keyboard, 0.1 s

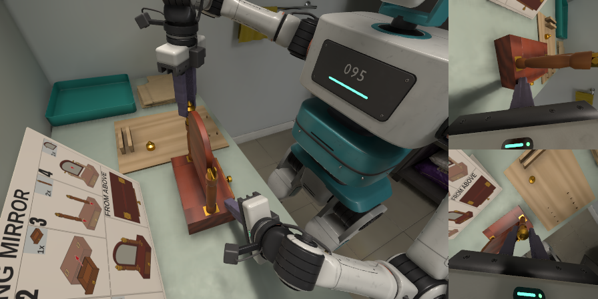R -82 311 472, -1 100 0, 40 0 92, 31. L 43 488 292, -34 60 72, -25 -80 54, 0. Base. Camera 1367, 4 70 71, 100 -6 0

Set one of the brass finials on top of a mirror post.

R> x31
